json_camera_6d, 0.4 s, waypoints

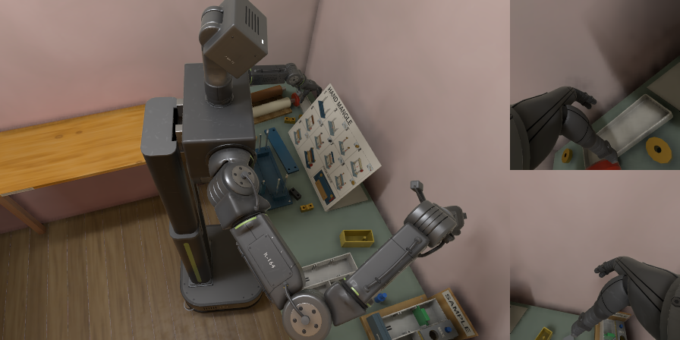R 432 108 821, 2 14 99, 100 -7 -1, 81, tips 13 -11 103, 20 89 104, 5 90 105, -9 34 56, -18 32 50. L 258 -334 1579, 6 52 85, -94 32 -13, 80, tips 13 7 104, 20 -86 105, 5 -85 105, -8 -33 55, -18 -33 50. Base. Camera 2050, 3 -55 -83
{"right": {"position": [0.432, 0.108, 0.821], "rotation": [-0.071, -0.987, 0.142, 0.997, -0.073, -0.007], "gripper": 0.081, "thumb": [0.013, -0.011, 0.103], "index": [0.020, 0.089, 0.104], "middle": [0.005, 0.090, 0.105], "ring": [-0.009, 0.034, 0.056], "little": [-0.018, 0.032, 0.050]}, "left": {"position": [0.258, -0.334, 1.579], "rotation": [0.339, 0.794, -0.504, -0.939, 0.318, -0.130], "gripper": 0.080, "thumb": [0.013, 0.007, 0.104], "index": [0.020, -0.086, 0.105], "middle": [0.005, -0.085, 0.105], "ring": [-0.008, -0.033, 0.055], "little": [-0.018, -0.033, 0.050]}, "base": [0.000, 0.000, 0.000]}

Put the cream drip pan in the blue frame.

{"right": {"position": [0.432, 0.108, 0.821], "rotation": [-0.072, -0.987, 0.142, 0.997, -0.073, -0.008], "gripper": 0.081, "thumb": [0.013, -0.010, 0.103], "index": [0.020, 0.089, 0.104], "middle": [0.005, 0.090, 0.105], "ring": [-0.009, 0.034, 0.056], "little": [-0.017, 0.032, 0.051]}, "left": {"position": [0.256, -0.313, 1.599], "rotation": [0.339, 0.794, -0.505, -0.940, 0.265, -0.215], "gripper": 0.080, "thumb": [0.013, 0.007, 0.105], "index": [0.020, -0.086, 0.105], "middle": [0.005, -0.085, 0.105], "ring": [-0.008, -0.034, 0.055], "little": [-0.017, -0.033, 0.050]}, "base": [0.000, 0.000, 0.000]}
